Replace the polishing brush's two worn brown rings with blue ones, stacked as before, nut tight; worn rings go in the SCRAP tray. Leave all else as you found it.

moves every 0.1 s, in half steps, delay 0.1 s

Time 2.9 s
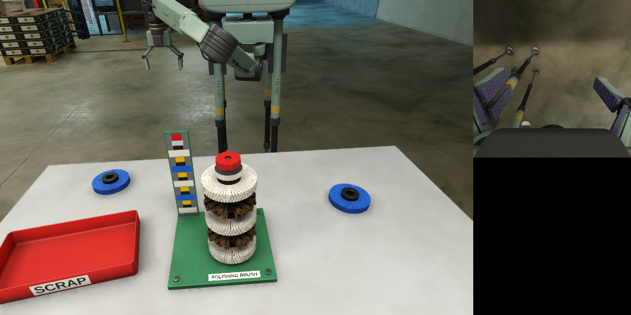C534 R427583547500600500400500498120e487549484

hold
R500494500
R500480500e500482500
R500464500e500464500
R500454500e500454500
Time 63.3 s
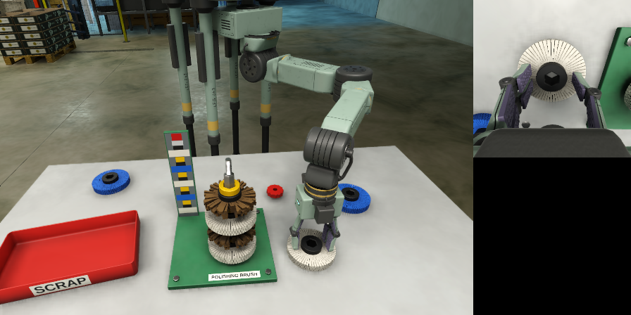C534 R540631364500600500400500491063e579569445

R500470500
R498444501
R494422502
R481408501
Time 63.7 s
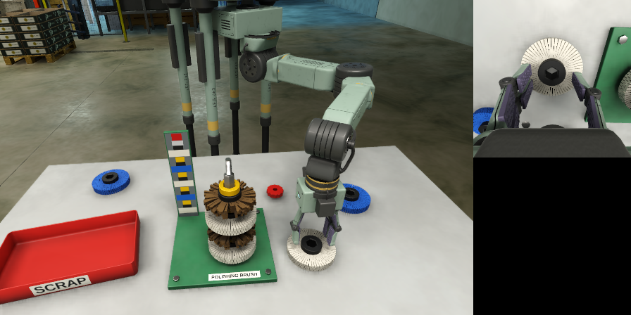C534 R540625364500600500400500491063e579566445

R468406500500500500497
R455406501
R447408503
R442404502
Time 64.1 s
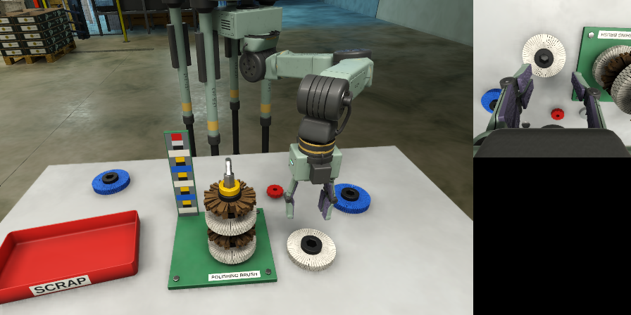C534 R534604364500600499400500491060e575556444

R444408502
R444410502
R442408502
R442408502
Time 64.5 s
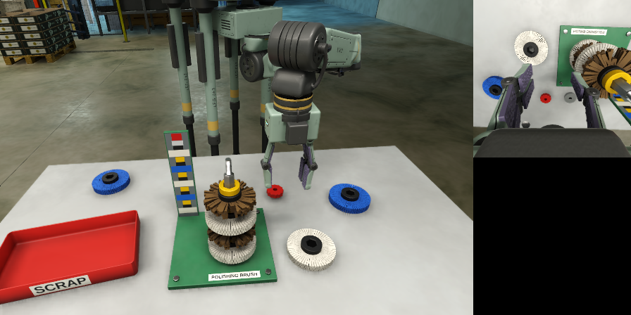C534 R521584364500600500400500491060e565545440

R442414502
R432436504
R428470504
R427510502
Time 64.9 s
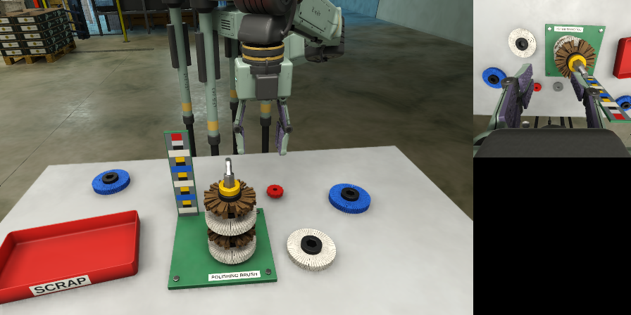C534 R508566365500600500400500491060e552536437

R438544502
R461570501
R485582500
R499576498
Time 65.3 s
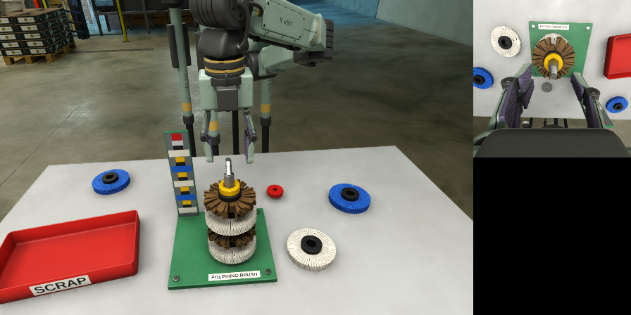C534 R495573365501600500400501492060e547540434

R502566499
R500542500
R501524502501500502460
R500512500500500500460
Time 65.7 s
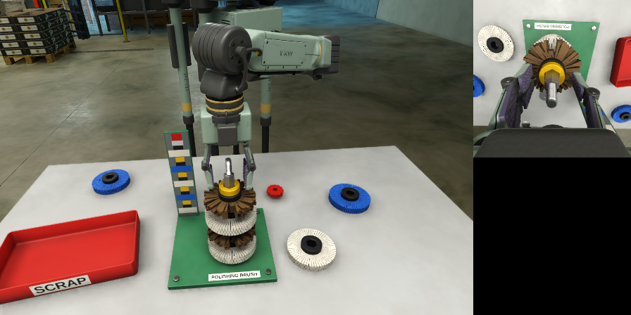C534 R495587365500600500400500491060e551546433

R500506500500500500460
hold
R500500500
hold
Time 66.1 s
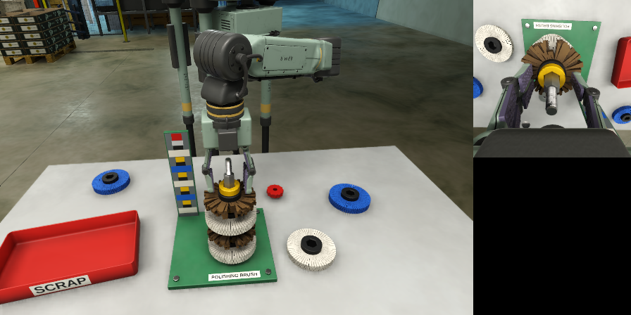C534 R495589365500600500400500491060e551547433

R500500500500500500460
R500500500500500500460
R500500500500500500460
hold
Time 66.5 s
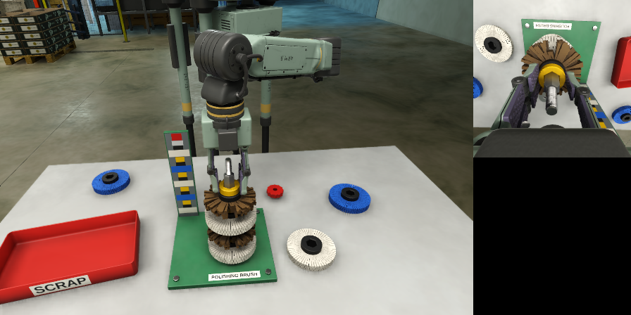C534 R495589365500600500400500492040e551547433

hold
R500488500
R500472500
R500450500
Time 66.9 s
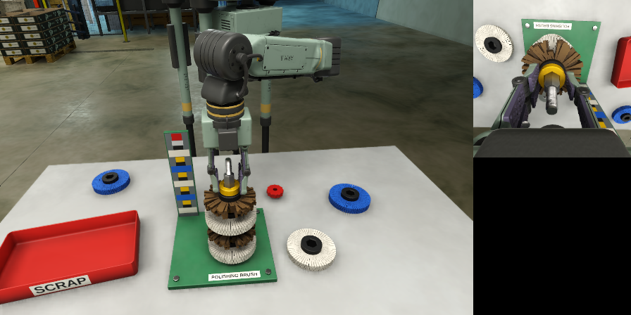C534 R495588365500600500400500492040e551547433

R500436500
R500426500
R501424502
R500432504
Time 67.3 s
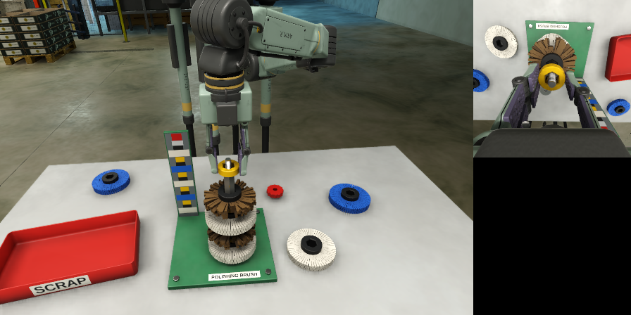C534 R495575365500600500400500492040e547541434

R500448511
R499476529
R500506548
R502534566
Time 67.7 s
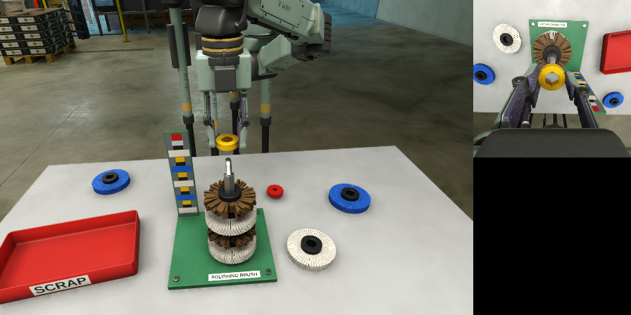C534 R494564368500600500400500492040e546535436

R500550582
R501556586
R501560586
R499566587
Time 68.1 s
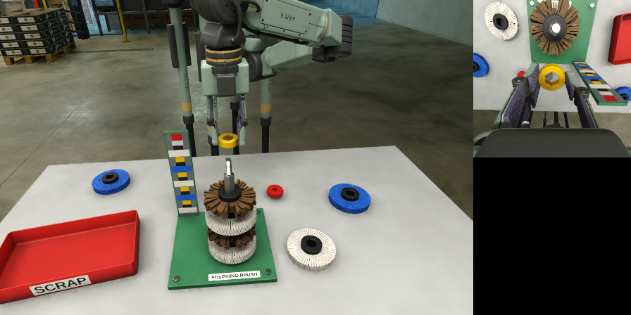C534 R495573385500600499400500492040e561538441

R500568582
R500570582
R502572582
R501570580
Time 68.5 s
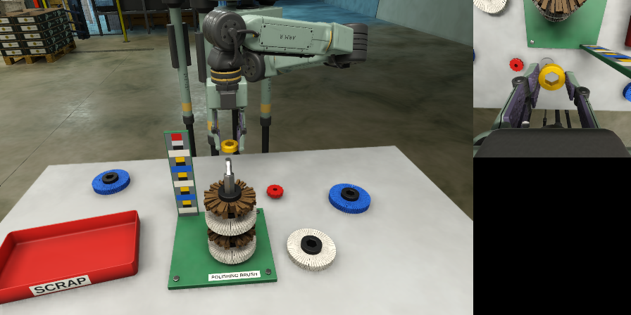C534 R494588403500600499400500492040e572544446

R500570578
R499572581
R500572578
R501576569
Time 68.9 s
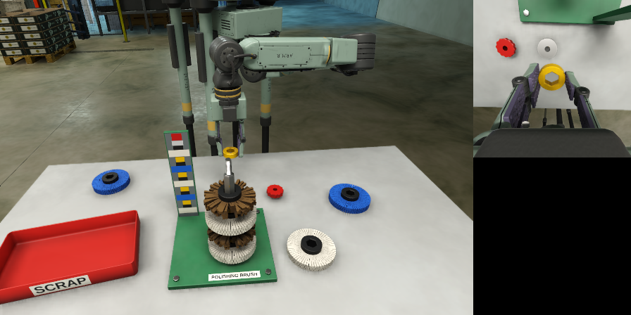C534 R494603420500600499400500491040e579550450

R500578556
R500582541
R500586526
R500574511
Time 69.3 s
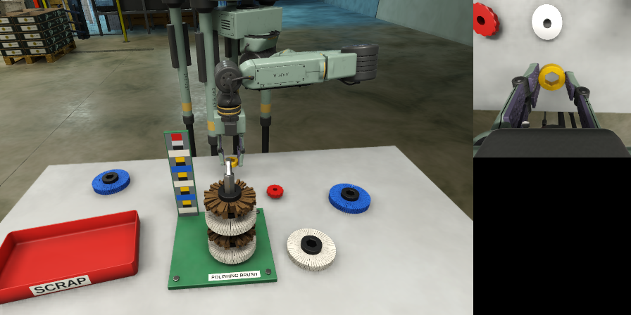C534 R494621433500600500400500491040e583557451

R500558504
R500538500
R500522500
R500510500
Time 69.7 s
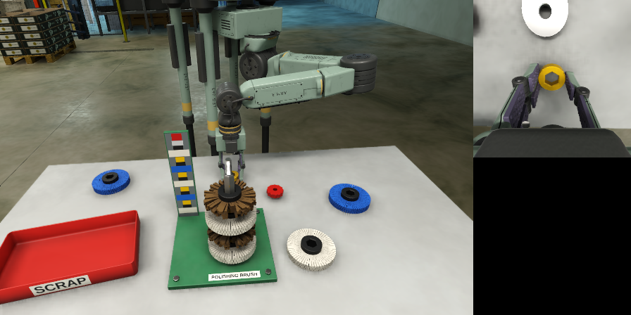C534 R494634435500600500400500492040e583563449

R500504500500500500517
hold
R500502500
hold
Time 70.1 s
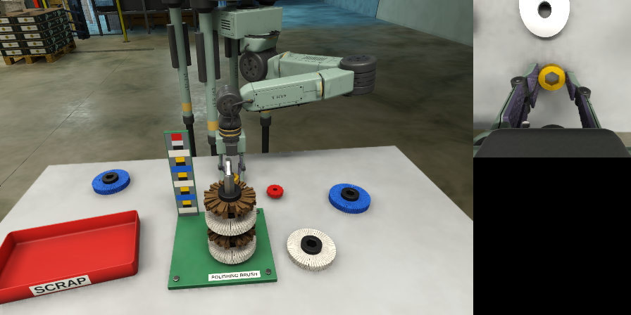C534 R494635435500600500400500492045e583563449

hold
hold
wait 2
R500488500
R499472498
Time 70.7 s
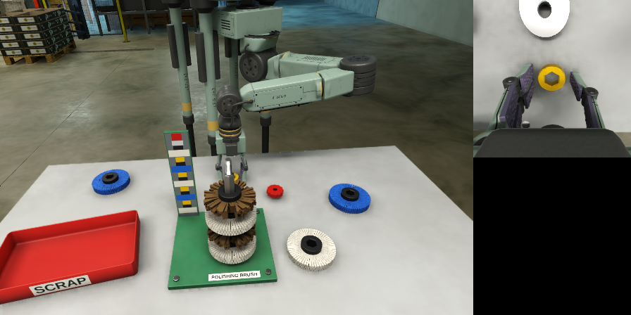C534 R494636435500600500400500492057e583564449

R501446497
R501424493497500499500
R501412476493500499500
R499412455487502499507e493460505
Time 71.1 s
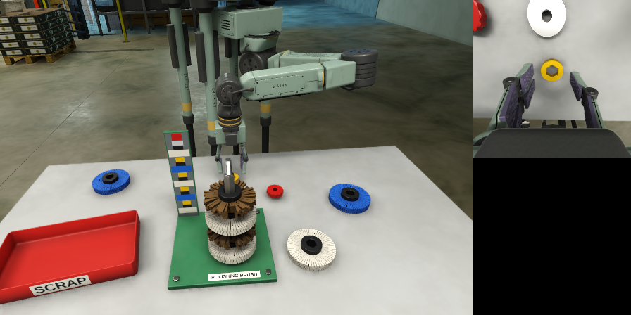C534 R494625434500600499400500491057e583558451

R499416435480502500500
R500420426478502498500
R498422423475502497500
R497424421475502497500
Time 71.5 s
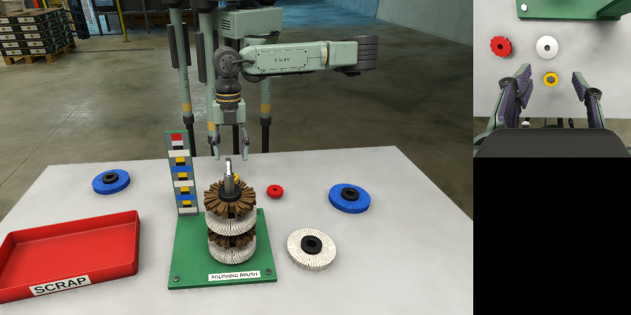C534 R494606421501599486400500493064e581549452

R498424423476502499500
R500422422476502499500
R501422424475502497500
R500424422473502498500
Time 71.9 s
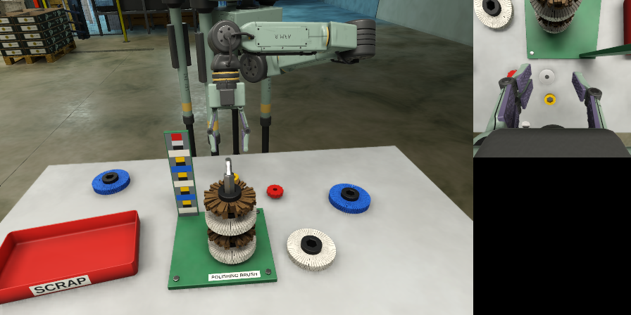C534 R494589404502595469400500494064e578541452

R499430420474504500500e486500488
R498442418476502499500e486522476
R500476418480502500500
R499512420485502500500
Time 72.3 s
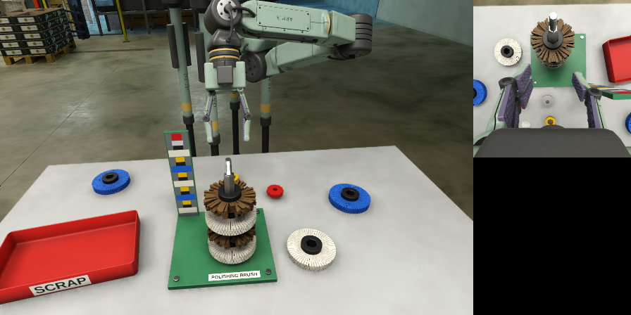C534 R494574387502588452400500496064e575540450

R502544432
R500564444496500500500
R501564456
R500556468
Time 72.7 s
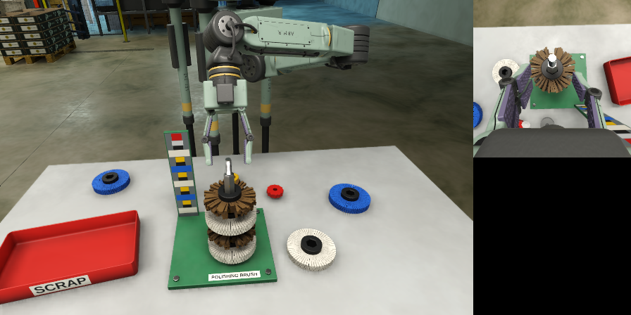C534 R495581371502584446400500497064e572545445

R500540478
R501524487498500501460
R500512496498500501460
R501506497500500500460
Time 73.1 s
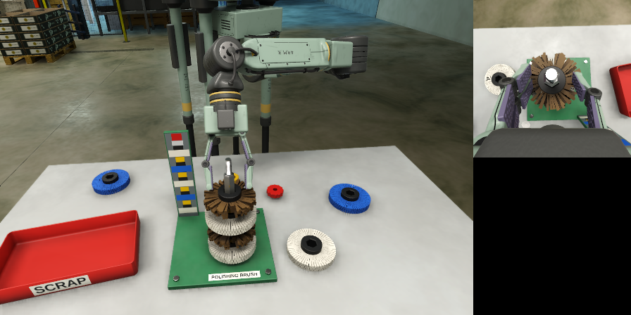C534 R495589366502584445400500497063e572549443

R500502500500500500460
R500500500500500500460
R500500500500500500490
R500500500500500500490
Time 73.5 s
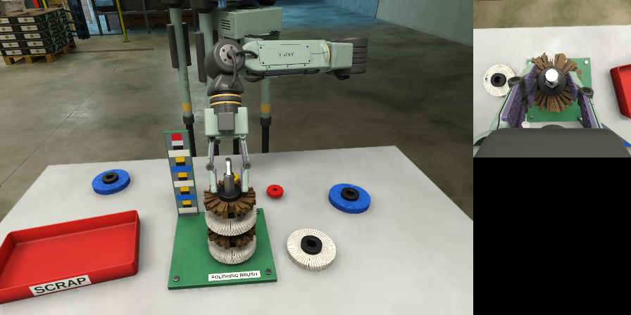C534 R495590366502584445400500497047e572549443

R500500500500500500490
hold
hold
R500488500
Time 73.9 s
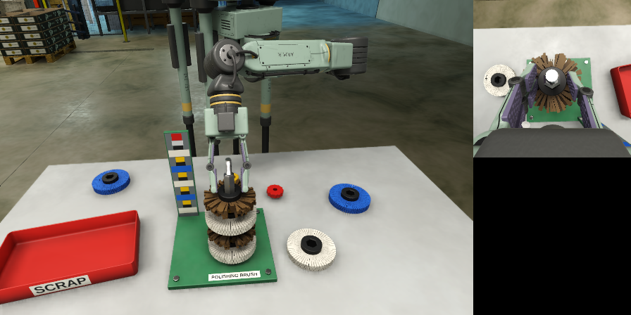C534 R495590366502584445400500497047e572549443

R500472500e498494501
R500450500e494484500
R498432501e490472502
R498422501
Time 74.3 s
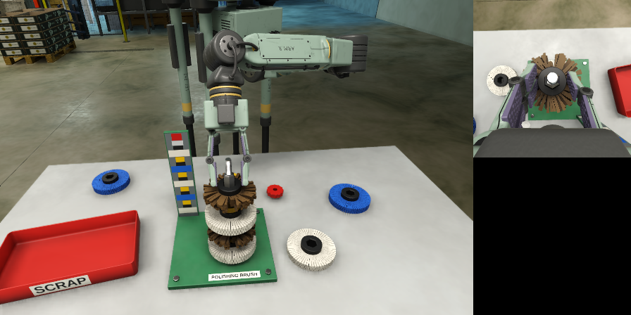C534 R495584366502584445400500497047e571548444

R500420500
R500422500
R498422501
R490430502500498500500
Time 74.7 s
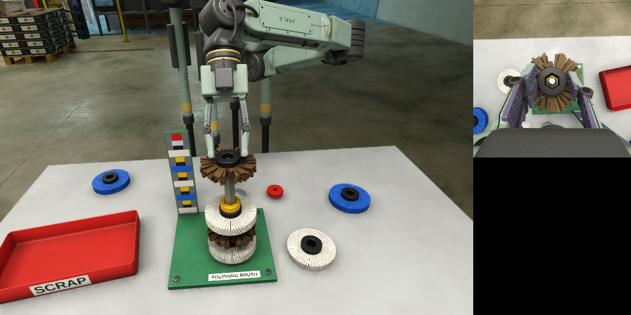C534 R495567366502584445400500497047e568540445

R477444501500496500500e466478490
R447470503500494500500e448504470
R422492505500492500500e429508460
R405514505500490500500
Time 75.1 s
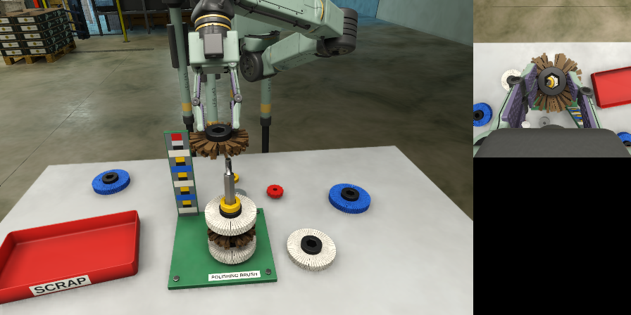C534 R489556366503584446400500495047e560535442

R401528507498488501500
R404544508498490501500
R412556507500492500500
R418568506500492500500
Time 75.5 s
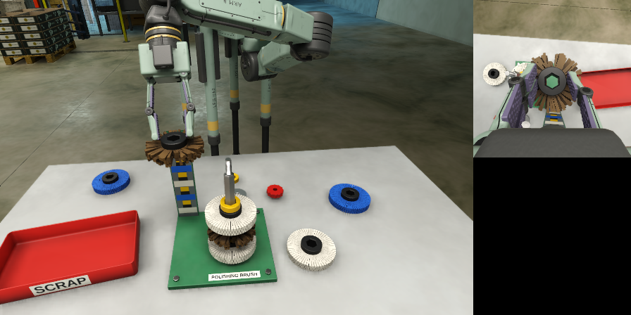C534 R468561367507584446401500486047e543536435

R422574506498492501500
R422576506498492501500e434538478
R424576506500492500500
R424576506500492500500
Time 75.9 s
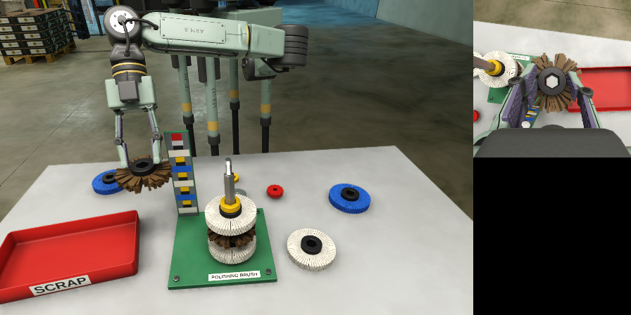C534 R451577368511584446402500480047e528541430

R426574505501492502500e430524494
R424574506501492502500
R427572507500492500500
R429570506498494501500
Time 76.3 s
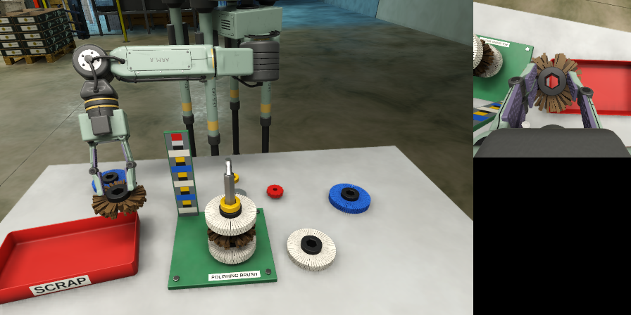C534 R434593369515584448404500473047e512548428

R437562505498494501500
R456544503
R473526503501498502500
R490510502
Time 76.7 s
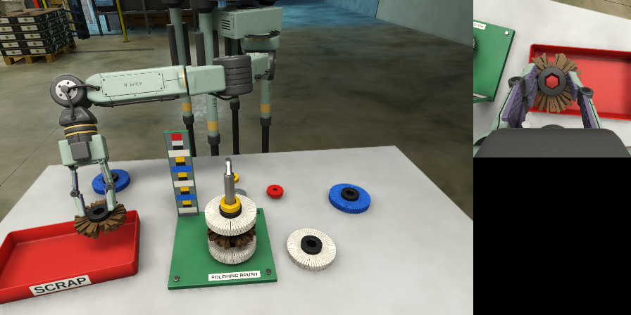C534 R421607370518584448405501469047e497555429

R498504501500500500500
hold
R500498500
hold
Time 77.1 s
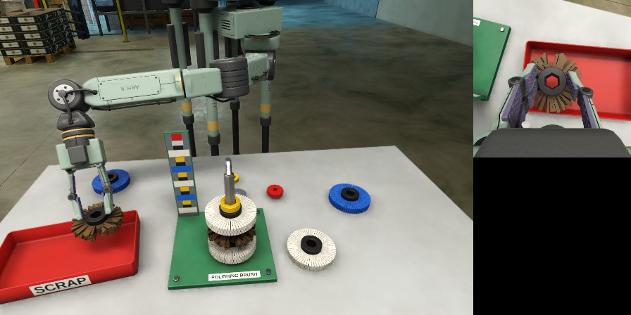C534 R420608370517584448405500469047e495556429

hold
hold
R501498502
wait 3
R500512500
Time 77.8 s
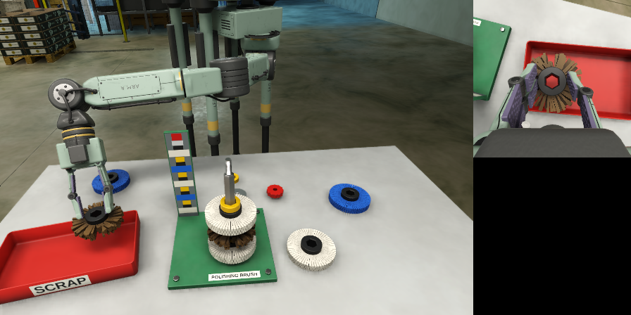C534 R420608370517584448405500469047e496556429

R501526502
R502550504
R502566504
R501566502
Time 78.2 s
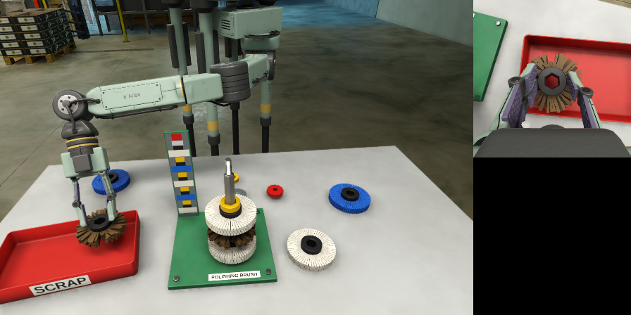C534 R420616371517584448405500469047e496559428

R500556500
R500538500
R500522500
R500508500
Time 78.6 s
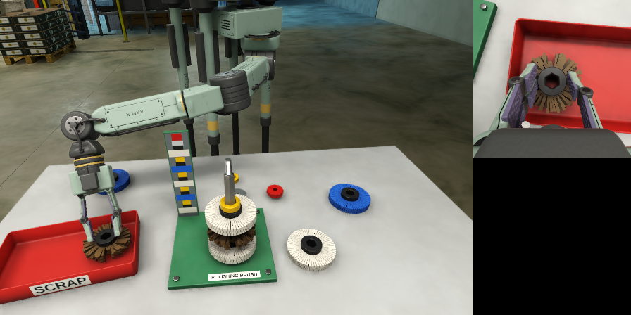C534 R420627371517584448405500469047e496565428

R500504500500500500516
hold
R500502500
hold
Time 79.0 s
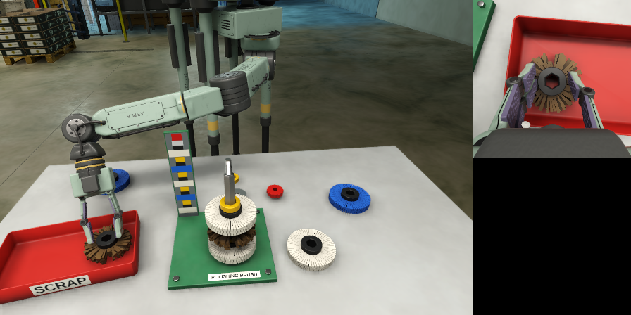C534 R420628371517584448405500469054e496566428

hold
hold
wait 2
R499488503
R500472504
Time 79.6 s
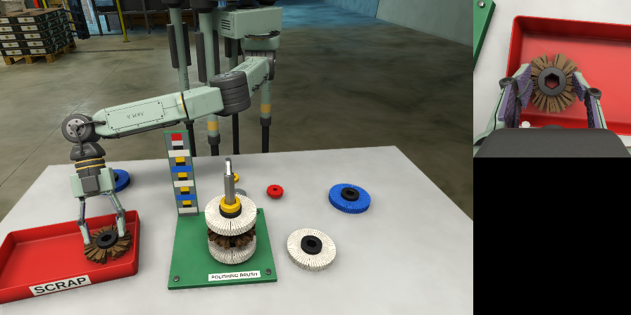C534 R420628371517584448405500469063e496566428

R499446507
R498424512
R503408512e510458504
R511402511500502500495e519458503
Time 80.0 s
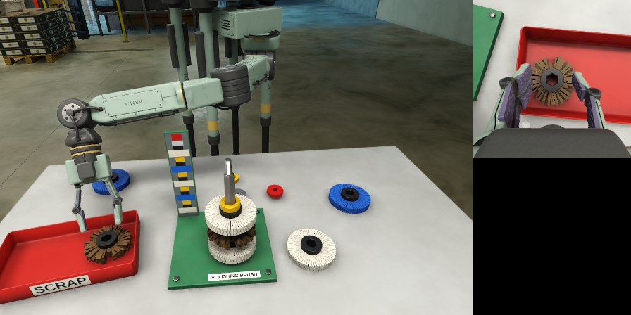C534 R420617372517584448405500469063e496560428

R527400508
R540404507502504499500
R554406504502504499500
R562416504503504501500
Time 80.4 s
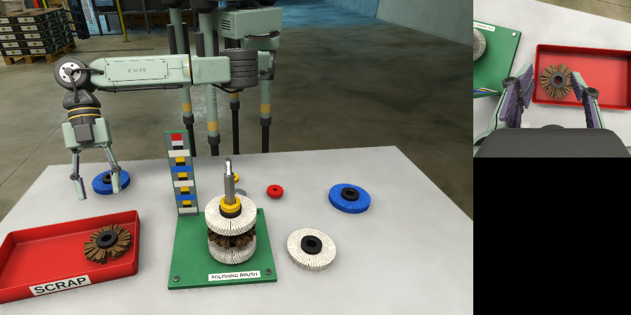C534 R425596374516584448404500471058e503549429

R573424504503506501500
R582434505502508499500
R593446505502508499500
R598460507502508499500e600484510
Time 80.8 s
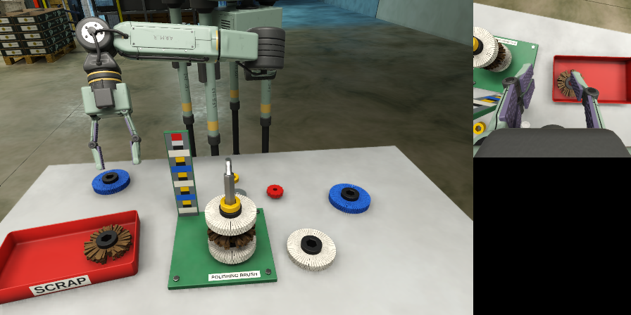C534 R440579376513585448403500475058e519540430

R604472506503508501500e606494514
R604486506504510500500e608502520
R607498507504510498500e606508525
R606504505504508498500e604514530
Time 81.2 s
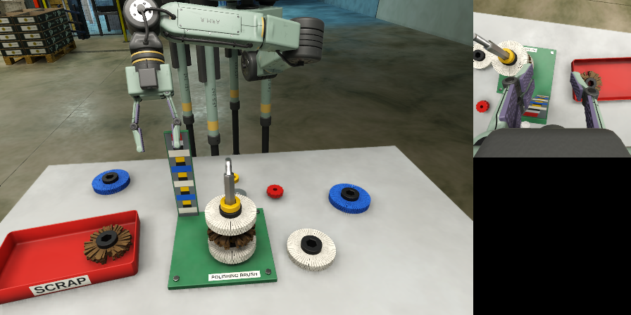C534 R463572378509585449402499483058e542538434

R607512503504508498500e601522534
R601522497503508501500
R582542483503506501500
R559560471502504499500
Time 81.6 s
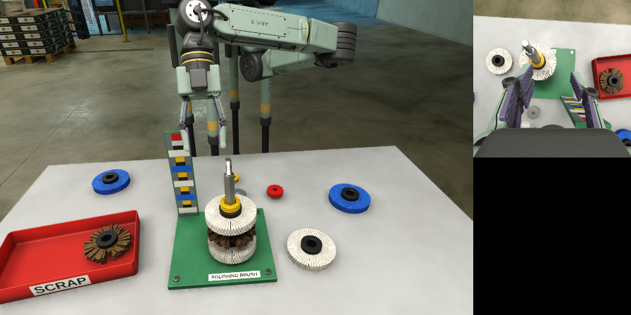C534 R485574379505586449401499489058e564542441

R534574462
R515574459500502500500
R506564463
R502552469500500500500
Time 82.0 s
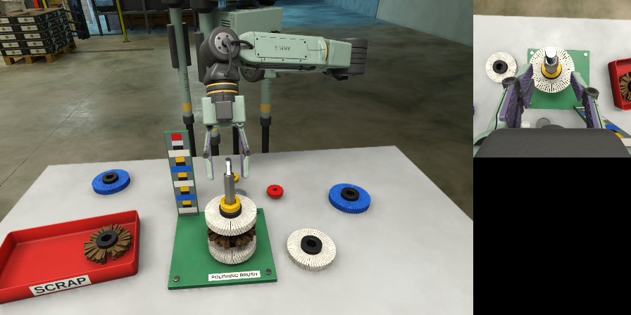C534 R494589371504587450400500492058e571551442

R500538480
R502522488500500500460
R501510493500500500460
R501504497500500500460
